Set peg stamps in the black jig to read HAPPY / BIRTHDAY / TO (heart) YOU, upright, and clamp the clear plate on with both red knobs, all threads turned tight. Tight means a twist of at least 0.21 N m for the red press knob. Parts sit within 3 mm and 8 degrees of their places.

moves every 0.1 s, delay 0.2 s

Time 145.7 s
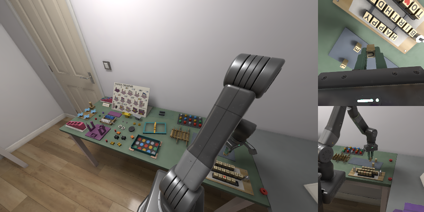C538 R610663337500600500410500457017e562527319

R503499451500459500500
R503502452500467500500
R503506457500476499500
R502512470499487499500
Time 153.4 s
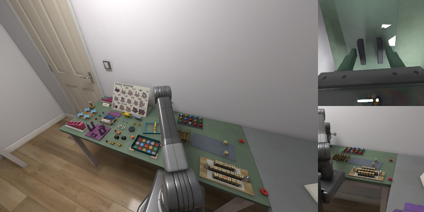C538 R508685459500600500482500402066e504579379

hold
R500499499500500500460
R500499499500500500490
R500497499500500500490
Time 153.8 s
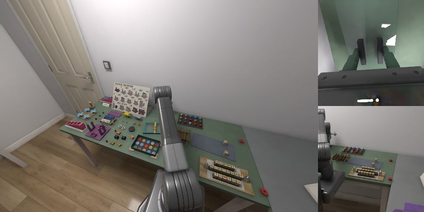C538 R508685459500600500482500402051e504579379

R500488498500500500490
R500476499
R501462499
R502453497
R507460490
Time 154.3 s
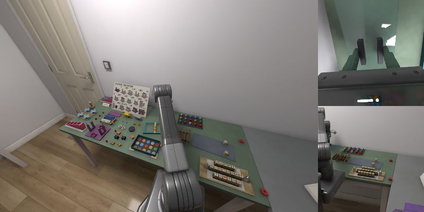C538 R508679459500600500482500402051e504576378

R513475480500501500500
R522488467
R528495458500501500500
R531498453500502500500
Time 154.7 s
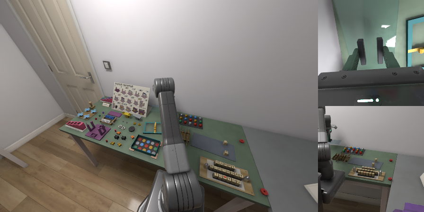C538 R512665453500600500481500402051e507564372

R531499452
R532498452499501500500
R531498453499501500500
R531498453500502500500
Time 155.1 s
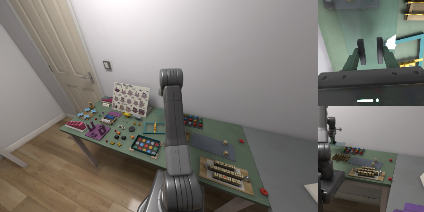C538 R525665433500600500479500402051e513549362

R531499453
R531499453500501500500
R531498453499501500500
R531498453499502500500
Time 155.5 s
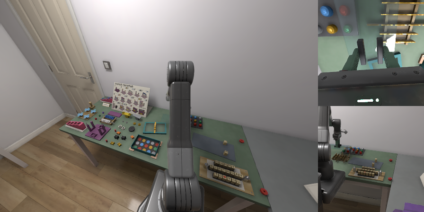C538 R539665413500600501477500403051e521539353

R531499453
R531499453500501499500
R531498453500502499500
R530498453
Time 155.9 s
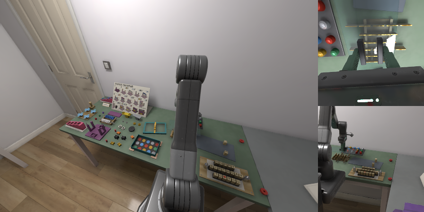C538 R553665393499600500475500403051e528532344

R530499453500501500500
R531499453500502500500
R531499453
R531499453499501499500
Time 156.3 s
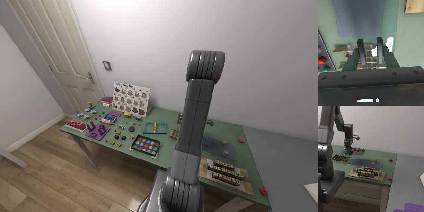C538 R566664372500600501473501404051e536527335

R530499453499501499500
R530499453499502500500
R531498453500502500500
R531499453
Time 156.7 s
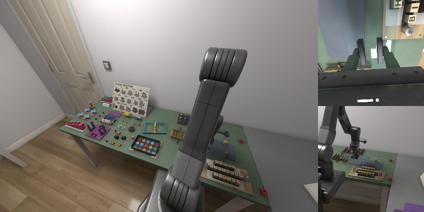C538 R580664352500600500471500404051e545524326

R530499454499501499500
R530499455499502499500
R529499457
R523504466500501500500
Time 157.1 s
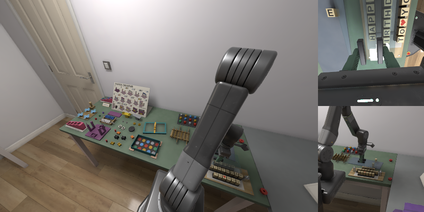C538 R593664332500600500469500405051e554523317

R515508477
R508508489
R502506497
hold
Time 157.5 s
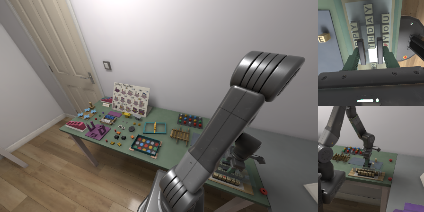C538 R602667319499600500467500405051e562524311

hold
hold
R499503500
R499507500
R499508500
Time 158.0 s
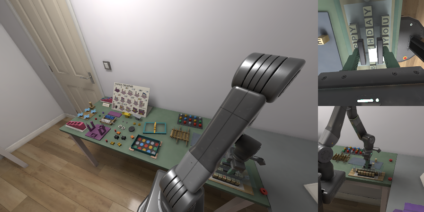C538 R602668319500600500467500405051e564526312

R499508500
R499508500
R499507500
R499504500
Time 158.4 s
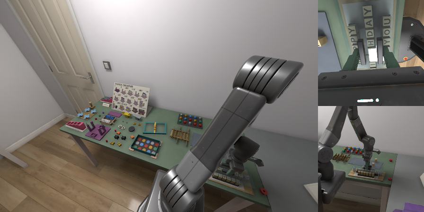C538 R602672319500600500467500405051e567528314

hold
hold
R499500500500500500514
hold
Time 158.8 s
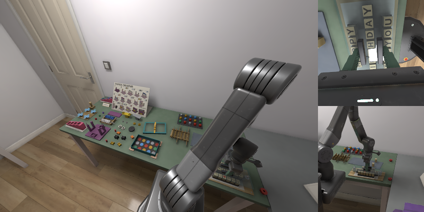C538 R602674319500600500467500405051e569529315

hold
hold
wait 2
R499498500
R499489500
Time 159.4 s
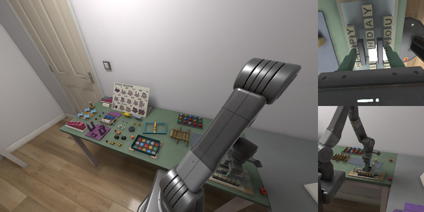C538 R602674319500600500467500405065e569529315

R501480499500500500472
R509481494500503500500
R518487489500506500500
R532493483500511500500
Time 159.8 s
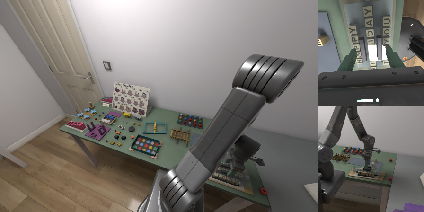C538 R603669318500600500467500406065e566527313

R543497477500516500500
R548500474500517500500
R548500474499517499500
R548499474499518499500
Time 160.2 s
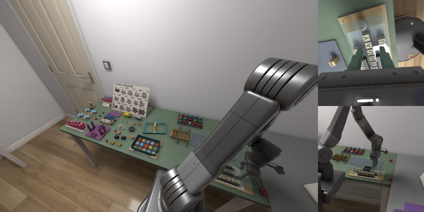C538 R619666310499600501450500414037e571527306

R547501475500518499500
R541513478500514499500
R532524482499510500500
R518528490499505500500
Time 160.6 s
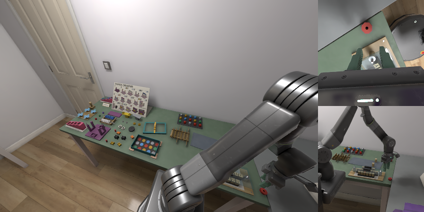C537 R640668299500600501429500430037e583534300

R506526497500502499500
R499518500
R498509500
R499503500
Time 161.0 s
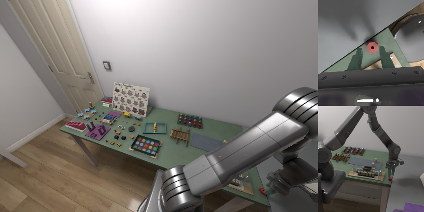C538 R647679296500600500424500435037e594543299

hold
hold
hold
R496502499
R495505499
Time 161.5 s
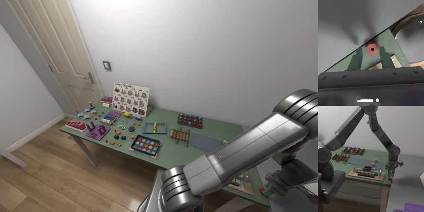C538 R647681296500600500424500435037e596545300

R496510499
R498512500
R499509500
R499505500500501500462
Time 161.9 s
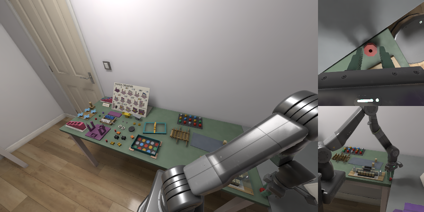C537 R646684295500600500424500435037e597546300

hold
hold
hold
hold
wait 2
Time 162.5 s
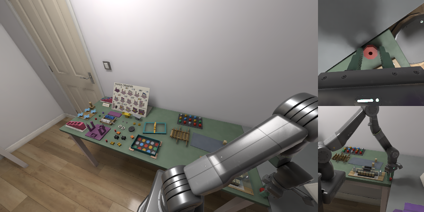C538 R646686295500600500423500436037e598548300

hold
R500498500
R500489500
R499478500
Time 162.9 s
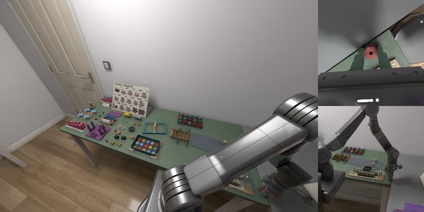C538 R646686295500600500423500436029e598548300

R498465500
R497457502500498500500
R488463509500492500500
R478475517500484500500
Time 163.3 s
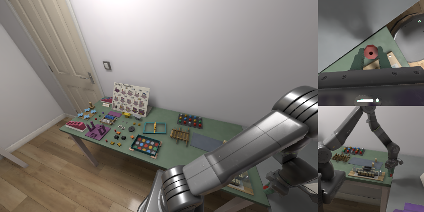C538 R646675296500600500424500435029e593542299

R469488525500472500500
R465497528500464500500
R471504523500472500500
R481508515500485501500
